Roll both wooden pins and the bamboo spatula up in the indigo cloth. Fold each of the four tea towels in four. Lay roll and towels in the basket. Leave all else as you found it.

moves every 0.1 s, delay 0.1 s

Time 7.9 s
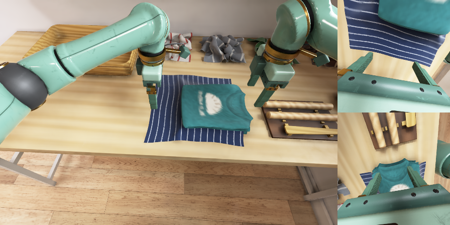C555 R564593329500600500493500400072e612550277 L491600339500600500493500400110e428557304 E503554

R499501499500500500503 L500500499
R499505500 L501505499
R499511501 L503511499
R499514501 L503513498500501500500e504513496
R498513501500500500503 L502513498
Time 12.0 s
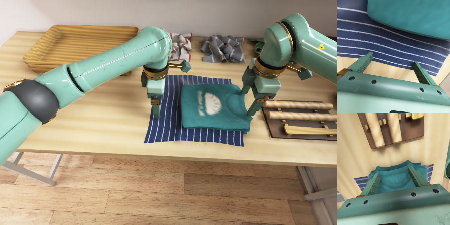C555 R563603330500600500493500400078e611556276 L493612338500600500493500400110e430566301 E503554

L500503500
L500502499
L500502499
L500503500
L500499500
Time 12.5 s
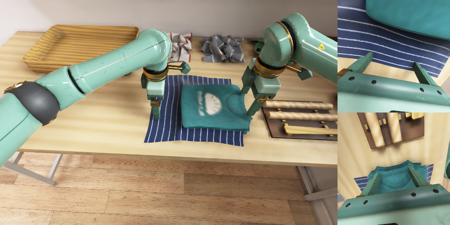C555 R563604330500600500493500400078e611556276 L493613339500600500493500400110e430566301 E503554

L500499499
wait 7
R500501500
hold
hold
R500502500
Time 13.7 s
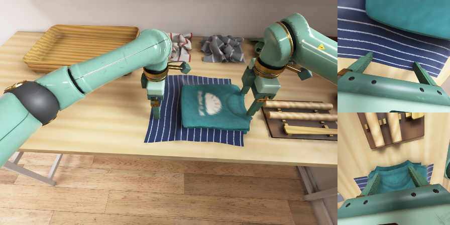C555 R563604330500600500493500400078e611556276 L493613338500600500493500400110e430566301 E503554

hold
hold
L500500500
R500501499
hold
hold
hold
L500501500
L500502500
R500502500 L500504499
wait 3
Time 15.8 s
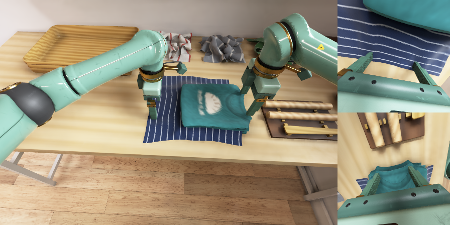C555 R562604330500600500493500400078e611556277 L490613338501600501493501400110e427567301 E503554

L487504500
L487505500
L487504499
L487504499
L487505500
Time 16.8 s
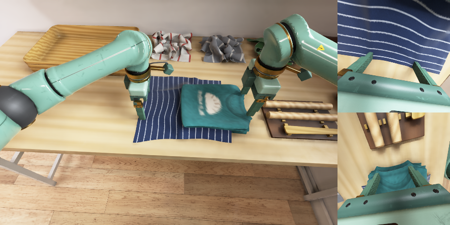C555 R563604330500600500493500400078e611556276 L481613338501600500492500400110e419567299 E503554

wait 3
L498506499
hold
R500502500 L497507499
L494507499
L489507499
L486507499
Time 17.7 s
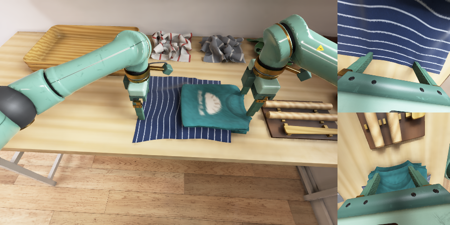C555 R563604330500600500493500400078e611556276 L480613338501600500492500400110e418567299 E503554

L486507499
L485507499
L485507498
L485507498
R499502500 L485507499
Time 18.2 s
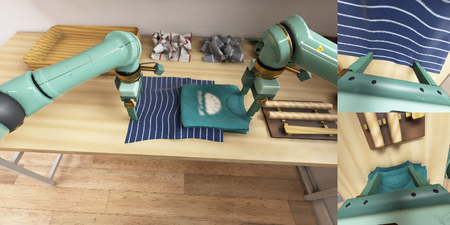C555 R563604330500600500493500400078e611556276 L474613338501600500493500400110e413567297 E503554

L485507499
L485507499
L485507498
L484507498
L485507499
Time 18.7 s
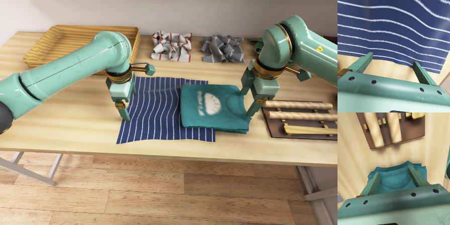C555 R562605330500600500493500400078e611556276 L467613337501600500493500400110e408567295 E503554

L485507499
R500502500 L485507498
L485507498
L485507499
L485507499
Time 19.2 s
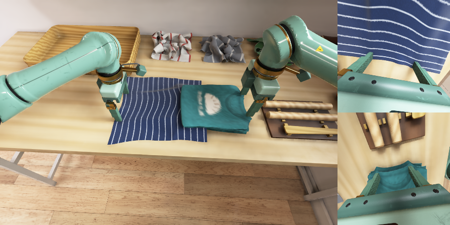C555 R563605330500600500493500400078e611556276 L461613337501600500492500400110e403566293 E503554

L485507498
L486507498
L485507499
L485507499
R500502500 L484507499
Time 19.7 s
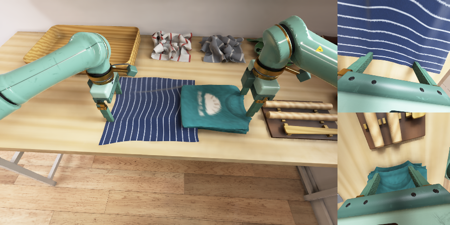C555 R562605330500600500493500400078e611556276 L455613337501600500493500400110e398566290 E503554

L484507500
L484507500
L484507499
L484507499
L484507500
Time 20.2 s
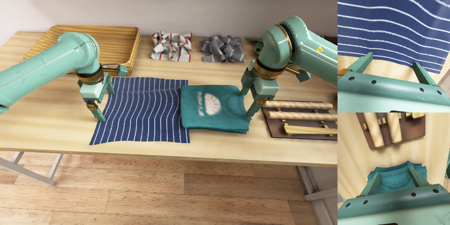C555 R562605330500600500493500400078e611557276 L448613337501600500493500400110e394565288 E503554

L485507500
L485507499
L484507499
L484507499
L484507499
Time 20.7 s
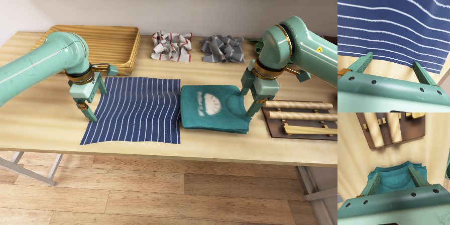C555 R562605330500600500493500400078e611557276 L441613338501600500493500400110e390564285 E503554

L485507499
L485507500
R500502500 L485507500
L485507499
L485507499
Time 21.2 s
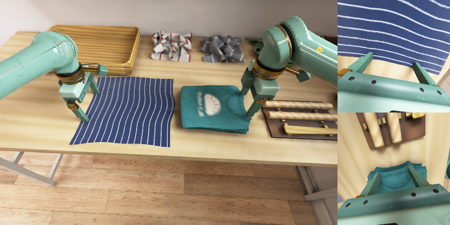C555 R562605330500600500493500400078e611557276 L434613338501600500493500400110e386564282 E503554

L484506499
L485507499
L485507500
L485507500
L488507499
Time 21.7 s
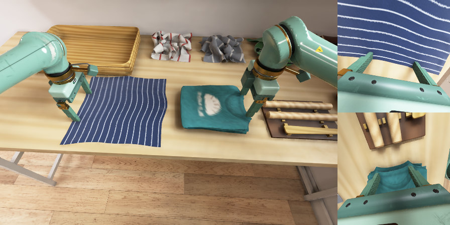C555 R562605330500600500493500400078e611557276 L427613338501600500493500400110e383563279 E503554

hold
hold
R501491500500500500491 L497497499499500501490
R503481500500500500482 L495487499499500501490
R505480499 L495480499500500501490
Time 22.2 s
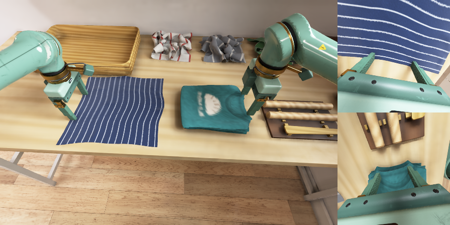C555 R563602330500600500493500400060e611556276 L424612337500600500493500400100e382562278 E503554

R507485498500500499496 L495481498500500501482
R510492498 L494485497500500500500
R512498498500500500496 L492487497500500500491
R516500496 L490488496
R521500495500500500496 L488489494500500500492
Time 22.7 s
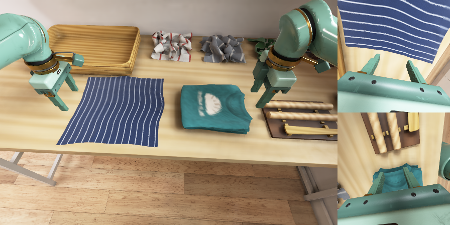C555 R568597329500600500493500400052e614551274 L421603337500600500493500400073e380557277 E503554

R524501495 L486490492
R527501494499500500496 L484490492500500501492
R532501493 L482491491
R536502493500500500496 L480492489499500500491
R538503492 L478493487499500500500
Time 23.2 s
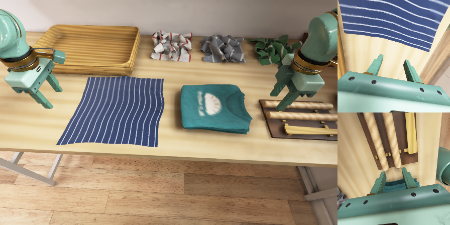C555 R584598325500600500493500400040e622550266 L411598332499600500493500400048e374552271 E503554

R542503492500500500496 L477494487500500501492
R546504491 L475496486
R544505491 L476497486
R527503494 L484499491
R508500498
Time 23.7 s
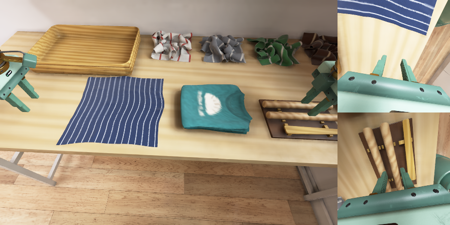C555 R607600321500600500493500400036e629547253 L399595326499600500493500400040e367548261 E503554

R501500500 L499500500
hold
R500501499
R499509499
R499517500500500500497
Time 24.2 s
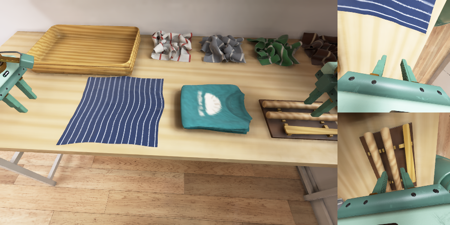C555 R608601321500600500493500400036e630547252 L398595326499600500493500400040e367547260 E503554

R500517500
R500514499e499510498
R500511499
R500509500
R500506500
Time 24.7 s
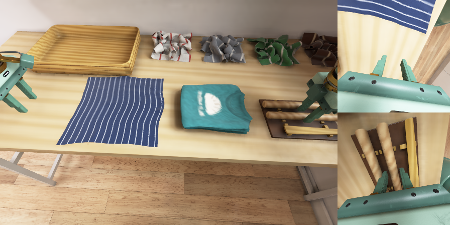C555 R607609320500600500493500400033e629551251 L398595326499600500493500400040e367547260 E503554

R500504499
R500502499
hold
hold
hold
R500499500500500500495
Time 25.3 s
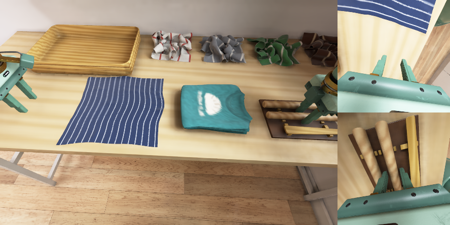C555 R607611320500600500493500400033e629552251 L398595326499600500493500400040e367547260 E503554

hold
R500500500500500500495
hold
R500500499500500500495
hold
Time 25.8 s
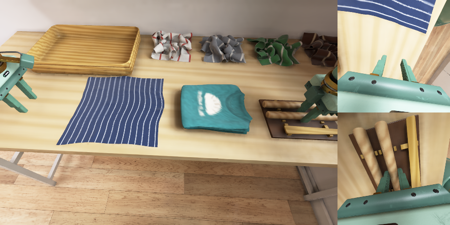C555 R607611321500600500493500400023e629552252 L398595326499600500493500400040e367547260 E503554

hold
hold
R500492499
R500485499
R500482500
R499483500
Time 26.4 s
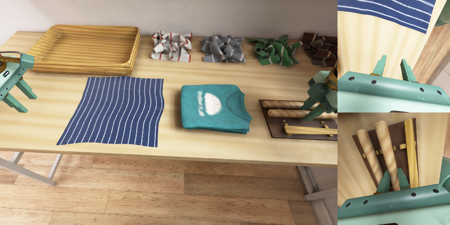C555 R607607320500600500493500400023e630551251 L398595326499600500493500400040e367547260 E503554

R499485500
R499486499
R495487499
R491488500
R484490500
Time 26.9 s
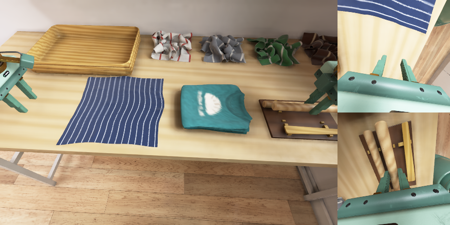C555 R606599320500600500493500400023e630548252 L398595326499600500493500400040e367547260 E503554

R478490500
R473491499
R473492499
R483495500
hold
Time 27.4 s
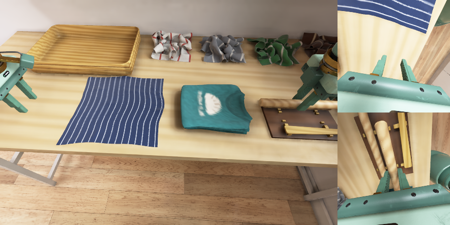C555 R593594321500600500493500400023e628547257 L398595326499600500493500400040e367547260 E503554

hold
R500499499
B500501500
B500508500
B500521501
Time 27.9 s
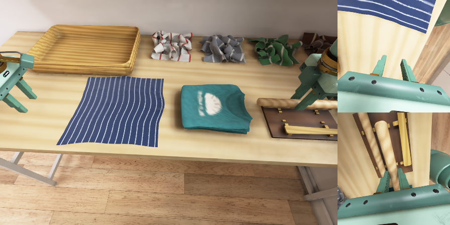C555 R592594321500600500493500400023e627547257 L398595326499600500493500400040e367547260 E503554

B499534501
B499542501
B499541501
B499535501
B500524501
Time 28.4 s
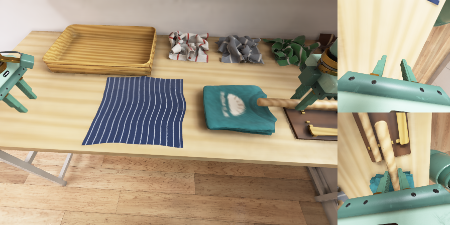C555 R593594321500600500493500400023e630547257 L399596326499600500493500400040e369547260 E503554

hold
hold
hold
hold
hold
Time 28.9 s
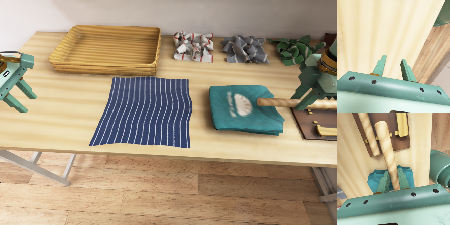C555 R593594321500600500493500400023e627547257 L398595326499600500493500400040e367547260 E503554

hold
hold
hold
hold
R478499500
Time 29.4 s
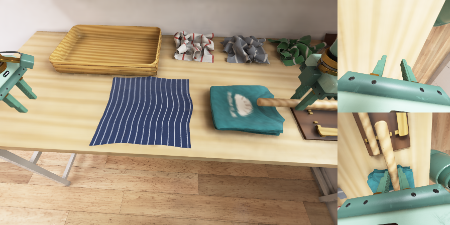C555 R593594321500600500493500400023e627547257 L398595326499600500493500400040e367547260 E503554

R456499500
R448499500
R450499500
R453500500
R454500500
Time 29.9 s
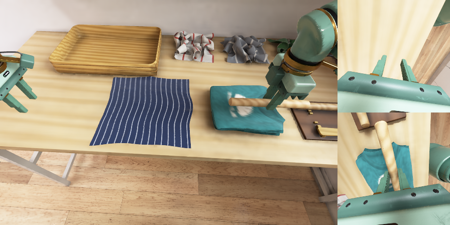C555 R569594321500600500493500400023e620550268 L398595326499600500493500400040e367547260 E503554

R455499500
R456499499
R458500499
R459500500
R460499500e473498519
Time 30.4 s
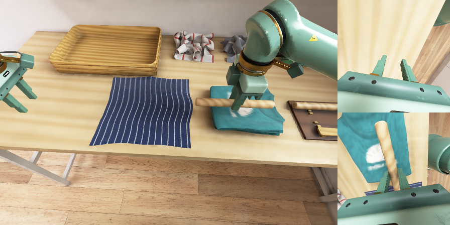C555 R545594322500600499493499400023e606552282 L398595326499600500493500400040e367547260 E503554

R462499500501500500500e474493517
R464499500e474495515
R465500499
R466500500
R468499500
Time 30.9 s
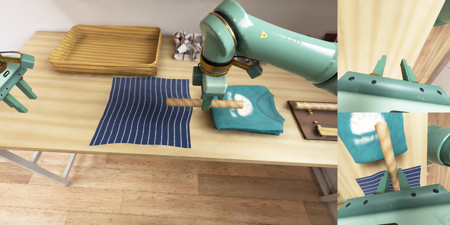C555 R524595322501600500493500400023e590550291 L398596326499600500493500400040e367547260 E503554

R470499499
R471500499e476495508
R472500500e477495507
R474500500e477498505
R476500499
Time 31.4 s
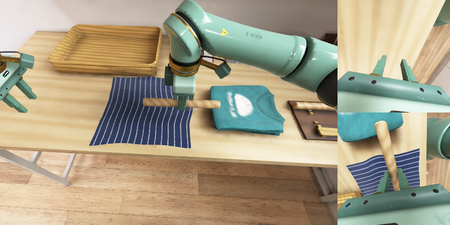C555 R508595322500600500493500400023e576548296 L398595325499600500493500400040e367547260 E503554

R477500499
R479500499
R480500499
R482500499
R484500500
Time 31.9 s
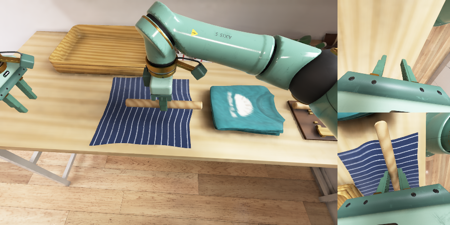C555 R495595322500600500493500400023e564548298 L398596326499600500493500400040e367547260 E503554

R485502500
R485505499
R487509499
R488513499e490504499
R489516498e491505498
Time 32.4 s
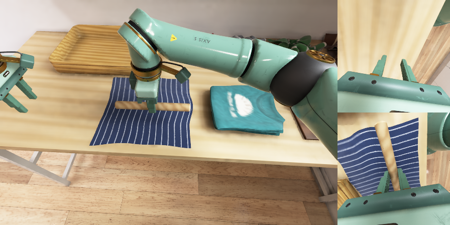C555 R487599323500600500493500400023e556549298 L398595326499600500493500400040e367547260 E503554

R491517499
R492518499
R493517499
R496510499
hold
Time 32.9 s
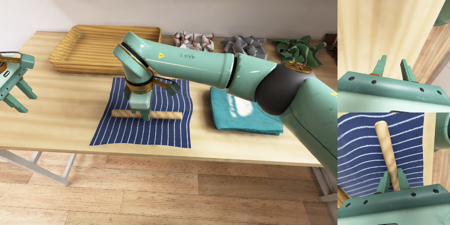C555 R483609322500600500493500400023e551554297 L398596326499600500493500400040e367547260 E503554

hold
hold
R500500500
R500501500
R500502499
R500502499
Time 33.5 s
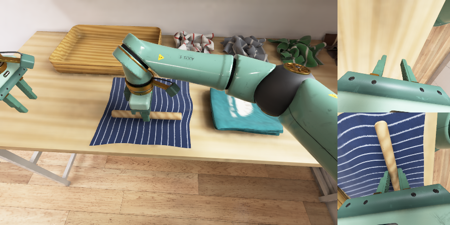C555 R483609322500600500493500400023e551554297 L398596326499600500493500400040e367547260 E503554

R500502500
R499502500
R499502500
R500502500
R500502499
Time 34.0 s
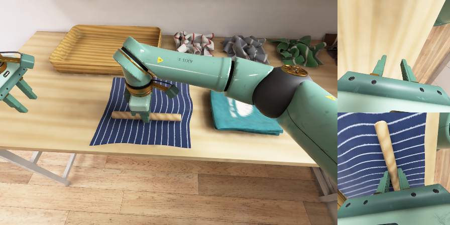C555 R482611322500600500493500400023e550555297 L398596326499600500493500400040e367547260 E503554

R500502499
R500502499
R500502500
R500502500
R500501499
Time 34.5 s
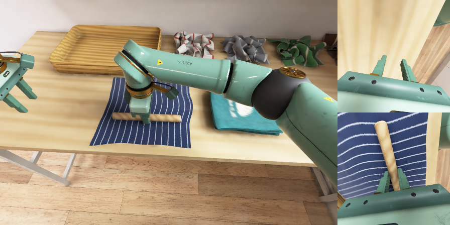C555 R482612323500600500493500400023e550556296 L398596326499600500493500400040e367547260 E503554

R500499499
hold
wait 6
R500499499500501500514
R500500499500501500510
hold
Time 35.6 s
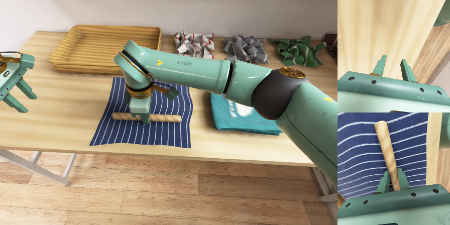C555 R482612322500600500492500400023e550556296 L398596326499600500493500400040e367547260 E503554

hold
hold
hold
R501493500
R501488500
R501486499
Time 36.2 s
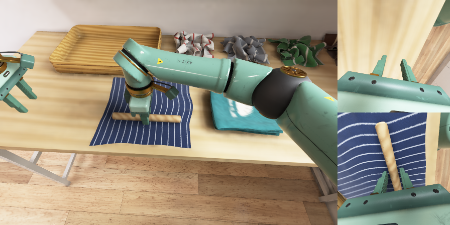C555 R482611322500600500492500400033e550556297 L398596326499600500493500400040e367547260 E503554

R501486500
R501486500
R502486500
R508485500
R515483501
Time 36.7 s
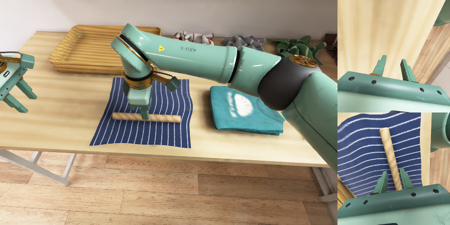C555 R483603322500600500492500400033e551551298 L398596326499600500493500400040e367548260 E503554

R524482502
R532483502
R536486502
R537491502e535498498
R537495503
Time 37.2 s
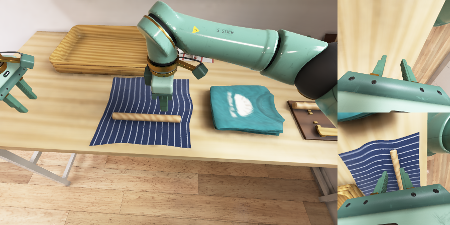C555 R499595324500600500492500400033e565545299 L398596326499600500493500400040e367547260 E503554

R538499503
R539500502
R541500502
R543500503
R544500503
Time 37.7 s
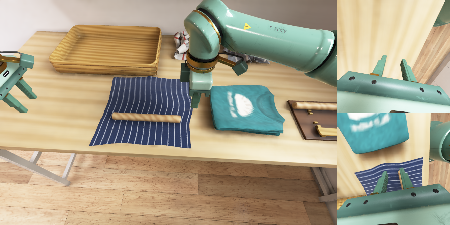C555 R521594325500600500492500400033e585545295 L398595325499600500493500400040e367547260 E503554

R545500503e534500484
R547499504e533500482
R548500504
R548500503
R548500503
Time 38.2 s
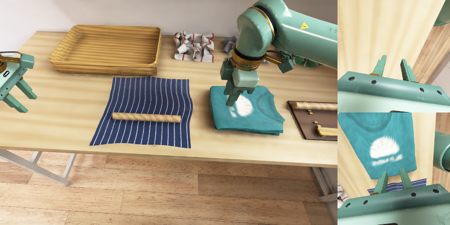C555 R547594327500600500492500400033e604544285 L398596326499600500493500400040e367547260 E503554

R549500503500500500500
R549500504
R549500504
R548500503
R547500503
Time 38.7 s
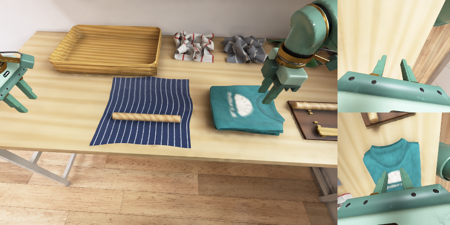C555 R574595329500600500493500400033e618541272 L398596326499600500493500400040e367547260 E503554

R546500503
R544500502
R543500502
R541500502
R538500502
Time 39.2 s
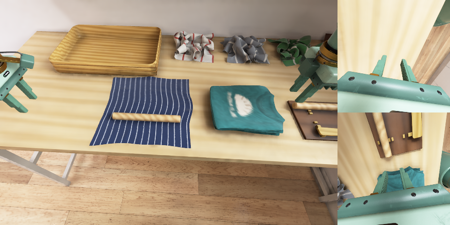C555 R599595330500600500493500400033e625540262 L398596326499600500493500400040e367547260 E503554

R536500501500500500500
R534501501
R532501501
R529502500
R526505500
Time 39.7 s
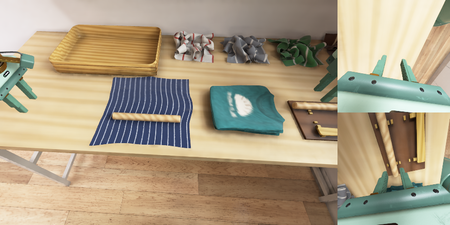C555 R619596330499600500493500400033e628539258 L398596326499600500493500400040e367547260 E503554

R524508500
R522510500
R520511499
R518511499
R511507499
